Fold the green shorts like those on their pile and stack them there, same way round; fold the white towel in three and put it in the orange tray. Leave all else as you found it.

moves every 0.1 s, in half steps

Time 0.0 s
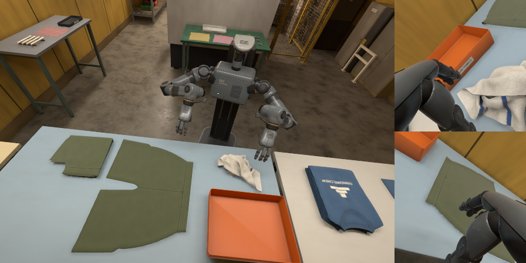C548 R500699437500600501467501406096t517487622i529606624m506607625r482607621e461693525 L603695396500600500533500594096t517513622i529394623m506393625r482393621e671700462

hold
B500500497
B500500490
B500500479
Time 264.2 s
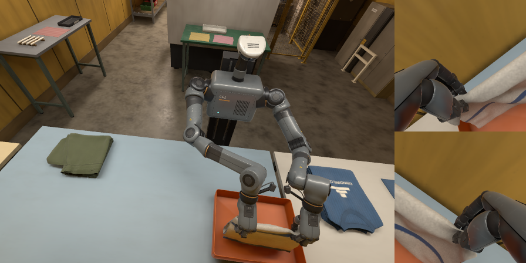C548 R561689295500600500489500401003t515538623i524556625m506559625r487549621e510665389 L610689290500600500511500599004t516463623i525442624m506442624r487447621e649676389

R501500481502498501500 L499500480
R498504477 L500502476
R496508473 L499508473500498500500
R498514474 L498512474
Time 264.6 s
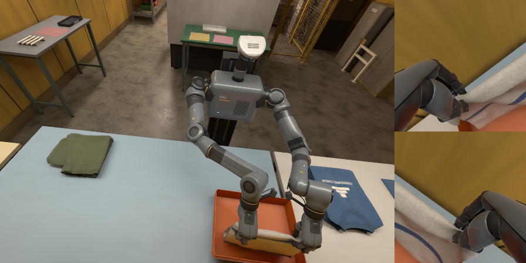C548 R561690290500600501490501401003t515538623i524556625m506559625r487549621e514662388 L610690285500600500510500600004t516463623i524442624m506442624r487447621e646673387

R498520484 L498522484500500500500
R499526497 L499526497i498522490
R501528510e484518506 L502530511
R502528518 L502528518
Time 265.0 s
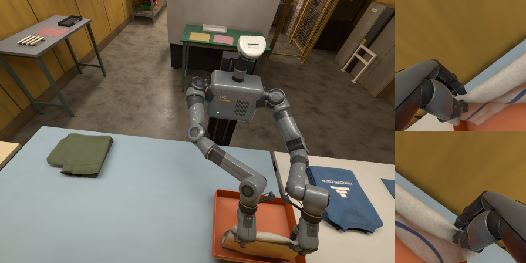C548 R561696290500600501490501401003t515538623i524555625m506559625r487549621e515663389 L610696285500600500510500599004t516463623i524442624m506442624r487447621e646675387

R502528523498500499500 L502528523
R502526526 L503524524
R502526526 L504524527e521516519
R502524526 L502524526
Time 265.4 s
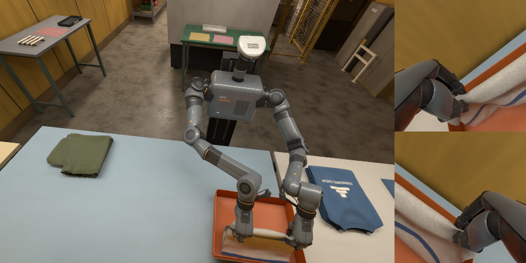C548 R561702295500600500490500401003t515538623i524555625m506559625r487549621e510669391 L610702290500600500510500599004t516463623i524442624m506442624r487447621e649680392

R502522526 L502524526
R502522526i498475488 L504522527
R502524526 L504522527
R502522526 L502524526
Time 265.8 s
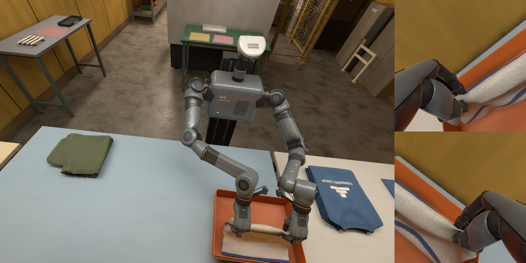C548 R562707301500600500490500401002t515538623i524555625m506559625r487549621e507675393 L611707296500600500510500599004t516463623i524442624m506442624r487447621e653684397

R504522527 L502524526
R503524528 L504522527
R501522527502500501500 L504522527
R502522526 L502522526
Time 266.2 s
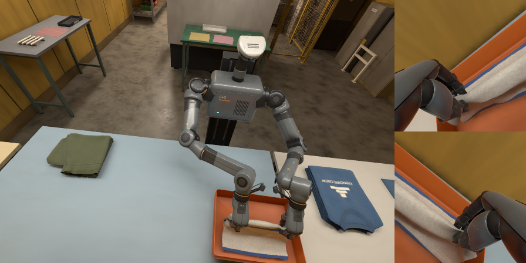C548 R562712307500600500490500401002t515538623i524555625m506559625r487549621e504680396 L612712302500600500510500599004t516463623i524442624m506442624r487447621e656688402

R502522526 L504522527
R504522527 L504522527
R504522527 L502522526
R501522527 L502522526
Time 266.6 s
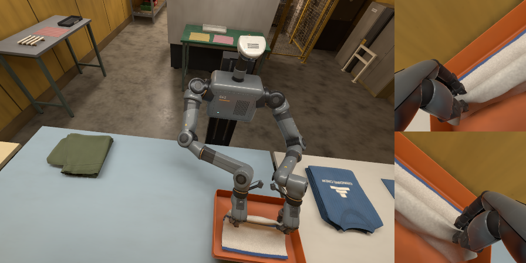C548 R563717313500600500490500401002t515538623i524555625m506559625r487549621e502684399 L612717307500600500510500599004t516463623i524442624m506442624r487447621e658691407

R501524527e484514513 L504522527
R502522526 L503522528
R504522527 L503522528
R503520528 L504522527
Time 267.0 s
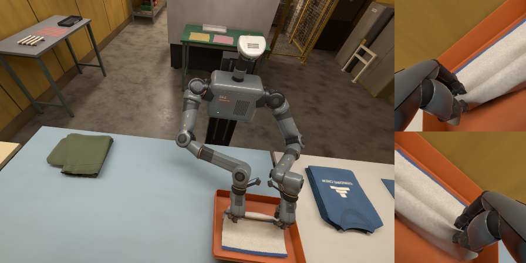C548 R564722319499600500490500401002t515538623i524555625m506559625r487549621e500688402 L613722313500600500510500599004t516463623i524442624m506442624r487447621e660693412

R503520528 L504520527
R503520528 L503518528
R503518531 L504518529
R502516530 L504518529
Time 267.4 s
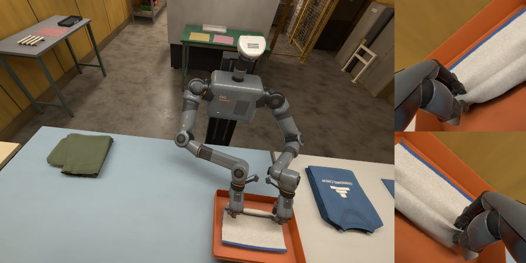C548 R565726325500600500490500401002t515538623i524555625m506559625r487549621e498692406 L614726320500600500510500599004t516463623i524442624m506442624r487447621e663696418

R501516527 L503516528
R503514524 L503512524
R502510518 L502508518
R501506513 L501506513
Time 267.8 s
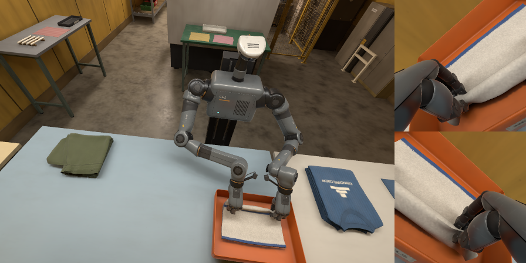C548 R565728330500600500490500401002t515538623i524555625m506559625r487549621e497694408 L614728324500600500510500599004t516463623i524442624m506442624r487447621e664697423

hold
hold
L500500500
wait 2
R502500501501500498500 L500502500503500499500
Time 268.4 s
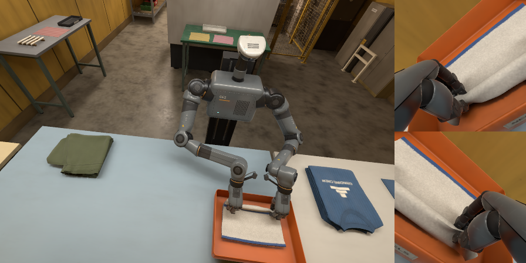C548 R565729330499600501490501401002t515538623i524555625m506559625r487549621e497695409 L614728325500600500510500599004t516463623i524442624m506442624r487447621e664697424

R500502500504500498500 L500502500506500499500
R499502502507500500500 L500502500507500497500
R499502502508500498500 L499504502508500498500
R500504500511500498500 L499506502510500499500
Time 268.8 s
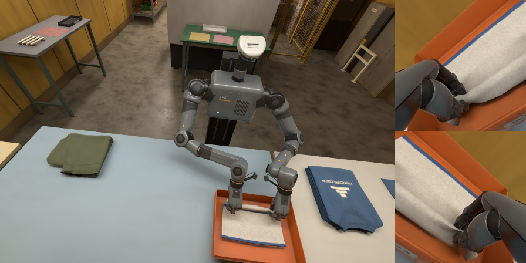C548 R565729330501600505490505401002t515538623i524555625m506559625r487549621e497694408 L614729325501600505510495599004t516463623i524442624m506443624r487447621e664697422

R500506500513500499500 L500506500513500499500
R500504500513500499500 L500504500514500497500
R500504500513500499500 L500506500514500497500
R500504500511500498500 L500504500513500499500
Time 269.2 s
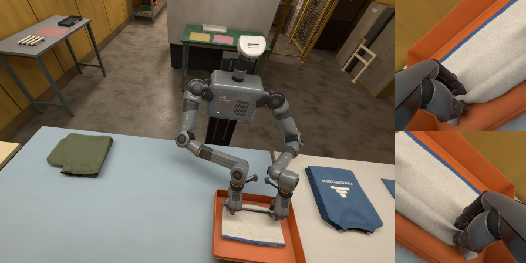C548 R565730331502599514490515402002t515538623i524555625m506559625r487549621e499693407 L614731325502599515510485598003t516463623i524443624m506443624r487447621e662696418

R500504500508500498500 L500502500510500499500
R500502500508500498500 L500502500507500500500m500512495
R500502500 L500502500506500499500
R498502499503500499500
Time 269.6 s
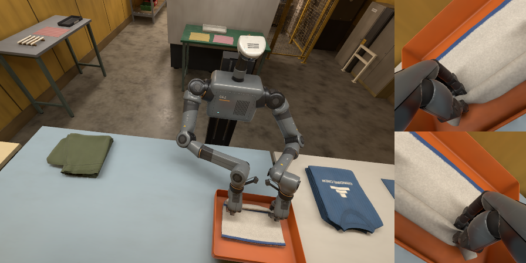C548 R565731331503598520490520403002t515538623i524555625m506559625r487549621e501693406 L614731325502598521510479597003t516463623i524443624m506443624r487447621e661695415

hold
Lt506461479r500502500
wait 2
L500502500
R500502500
L500504500
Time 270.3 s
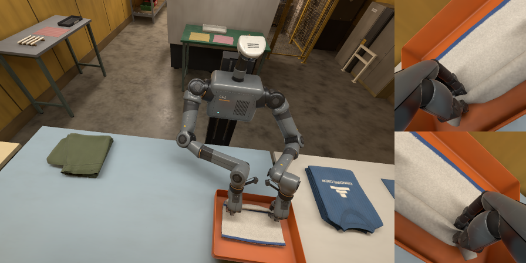C548 R565731330503598520490520403002t515538623i524555625m506559625r487549621e501693406 L614731325503598521510479597003t516463624i524443624m506443624r487448621e661695415

hold
R500502500
L500500500
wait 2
R499502502t506534482i498479490m500488494r500502500 L500502500t505466483i499518492m500509496r500498500
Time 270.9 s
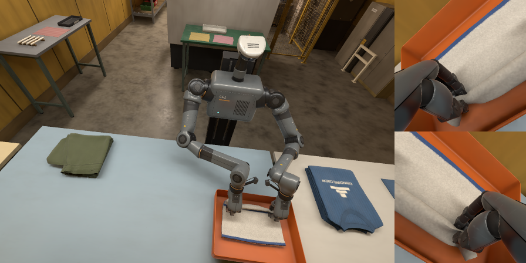C548 R565731330503598520490520403002t515538623i524555625m506559625r487549621e501693406 L614732325503598521510479597003t516463624i524443624m506443624r487448621e661695415

R500504500t503514494i500495497m500500498r499512501 Lt502486494i500504498m500498499r499491500
Rt502489499i501514499m500513499r498522500 L501504498t501511500i501487500m500486500r498481500
R499502497t502480500i501515499m500514499r498523499 L501502496t500519500i502482500m500486500r498479500
R499502494t502477501i502520499m500516500 L499502494t501521500i502482500m500483500
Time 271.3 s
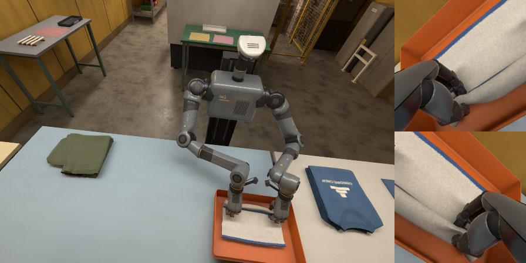C548 R565732330503598520490520403021t517529623i525565624m506568624r485569621e501693406 L614732325503598521510479597022t517472623i525433624m506433624r485431621e661695415

R498502492t500486500i502516499m500512500 L497502493t500513500i501486500m500487500r499491499
R498502492t500496500i501513499m500509500r500504500 L498502492t500504500i501491500m500490500
R498502492i501508500 L498502492t500499500i501494500r500497499
R499502490i500504501 L498504492i500496501r500498500
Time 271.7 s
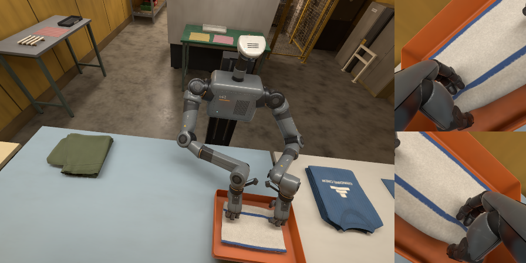C548 R565732329503598520490520403047t517517623i527581623m506580624r485577621e501692406 L614732324503598521510479597046t517483623i527420624m506420624r485422620e660695414

R501502491i500501501m500501501 L498504492i500498501m500499501r500501500
R500502493i500500501m500500501 L500502493i500500501r500502501
R498502492i500499500m500499501 L500504493m500501501
R499502490i500499500m500499501r500499500 L498504492i500500501m500501501
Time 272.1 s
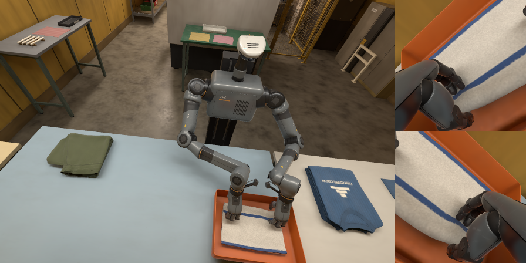C548 R565732327503598520490520403046t517517623i527580624m506579624r485577621e502692405 L614732322503598521510479597044t517482623i526421625m506421624r485423621e660694413

R499504490i500498501m500499501 L498502492i500501500m500501501
R500502493m500499501 L498502492
R500502493i500499501 L498504492m500501501
R498502492 L498504492i500499500
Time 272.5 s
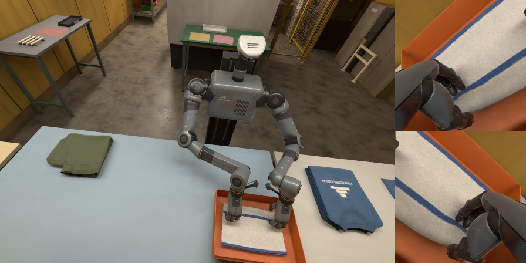C548 R565732326503598520490520403043t517517623i526576625m506576625r485576621e502691404 L614732321503598521510479597042t517482623i526424625m506423625r485424621e659694412

R498502492 L498502492
Rm500501500 Lm500499500
hold
R501502498i500501499
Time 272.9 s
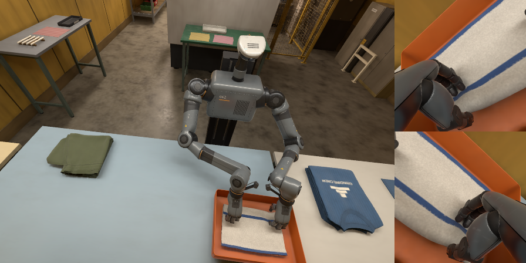C548 R564732325503598520490520403042t517517623i526576625m506576625r485576621e503690404 L613732320503598521510479597041t517482623i526424625m506424625r485424621e658694411

Li500499500
hold
hold
R500492500t500497500i500504500m500505500r500503500 L501492498t500503500i500496500m500496499r500497500
R500480500t500491500i501511500m500512499r499509500 L501480498t500509500i501489500m500489499r499491500
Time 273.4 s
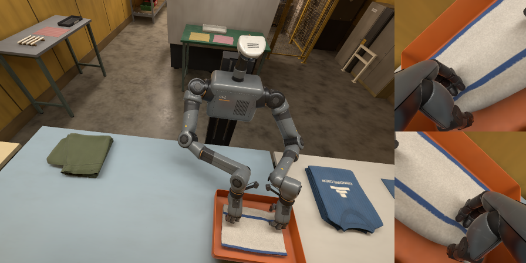C548 R564731325503598520490520403044t517517623i526577624m506577625r485577621e503690404 L614731320503598521510479597043t517483623i526423625m506423625r485424621e658694411

R499464497502500501500t500486500i502518500m500519499r499514500 L501466498t500514500i502482500m500482499r499486500
R498452499501500503500t500484500i502517500m500517499r499516500 L503452499499500502500t500517500i502483500m500484500r499484500
R495436504496500502500t500483500i501515500m500515500r499516500 L506436502496500502500t500517500i501486500m500485500r498483500
R491428506493500500500t500483498i501511499m500513500r499514500 L509428504494500501500t500517499i501491500m500486501r498483500
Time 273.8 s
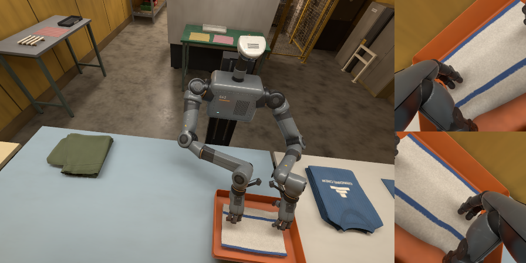C548 R564721325502598519490520402084t517498624i528598625m506598624r483596621e502688402 L614721319502598519510481598083t517502624i528402625m506403624r483404622e660692409

R484436506493500500500i501507499r499508500 L515434503493500500500i501493499m500490500
R476450508493500503500i500504499r499506500 L523450501493500500500i500495499
R463464509493500503500 L539466500492500502500
R448474509493500500500 L553474497492500502500t500501500
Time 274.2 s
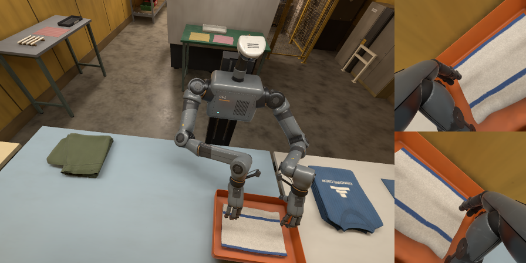C548 R558709326501599513489514401096t517487622i529606623m506607624r482606621e497687402 L620710319501599513510487599096t517512622i529394624m506393624r482393622e664689411

R436480510493500500500e446504519 L565480496494500501500
R426484510493500500500 L574482494493500500500
R423488511493500500500 L578488495493500500500
R426492510494500501500 L578490495493500500500
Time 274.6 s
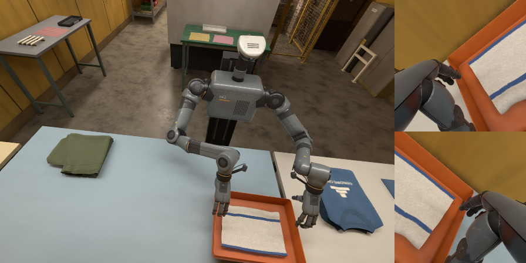C548 R543706328501600507490507401096t517487622i529606623m506607624r482607621e485689408 L635706318501600508510492599096t517513622i529394623m506393624r482393622e670687416

R427496509496500502500 L577494494494500501500
R430500508496500502500 L569500494494500501500
R431502509497500501500 L569502494496500499500
R431502509497500501500 L567500494496500499500
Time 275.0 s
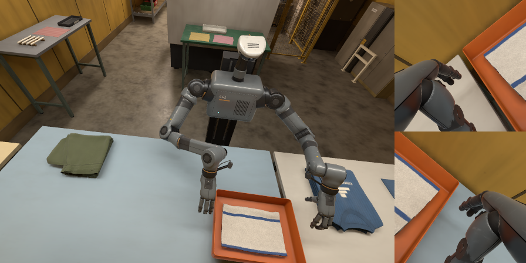C548 R528705330500600504490504401096t517487622i529606623m506607624r482607621e475690415 L651705317500600504511496599096t517513622i529394623m506393624r482393622e674685421

R430502508497500501500 L568502495
R432502507497500501500e458496537 L568502495497500501500
R440504507497500501500e462494535 L561504495497500501500
R447504508497500501500 L554504495496500499500
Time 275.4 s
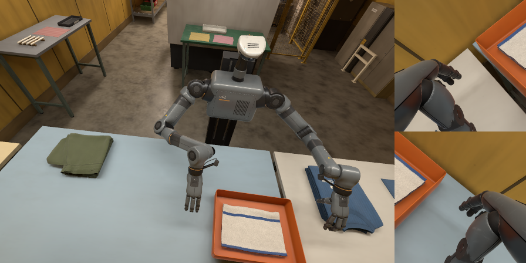C548 R513706331500600502490502401096t517487622i529606623m506607624r482607621e466690423 L665706315500600502511498599096t517513622i529394623m506393624r482393622e677683423

R458504505497500501500 L541504496
R472502503 L527502496
L513502499
R496502499 L504500501
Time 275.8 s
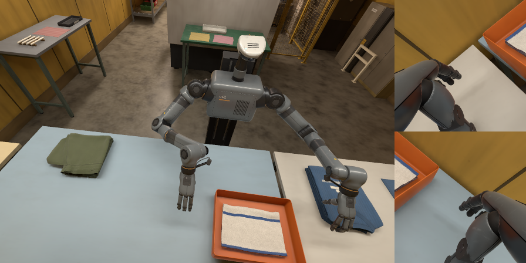C548 R507706332500600500490500400096t517487622i529606623m506607624r482607621e463690427 L672706315500600500511499599096t517513622i529394623m506393624r482393622e677683424

L500500500
R499500502
hold
hold
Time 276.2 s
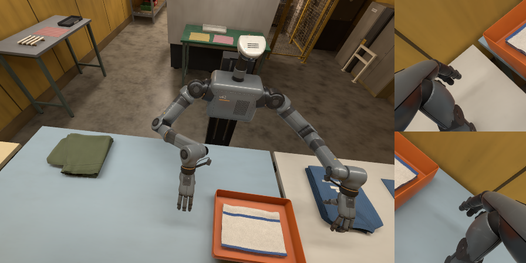C548 R506706332500600500490500401096t517487622i529606623m506607624r482607621e463690428 L672707315500600500511499599096t517513622i529394623m506393624r482393622e677683424

hold
hold
hold
hold
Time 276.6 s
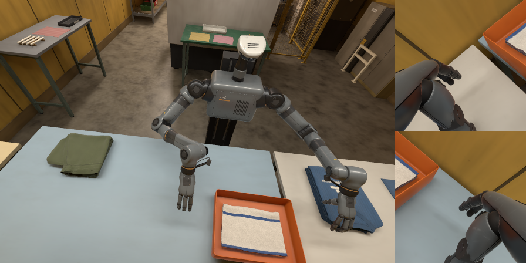C548 R506706332500600500490500401096t517487622i529606623m506607624r482607621e463690428 L672707315500600500511500599096t517513622i529394623m506393624r482393622e677683424

hold
hold
hold
hold
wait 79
done
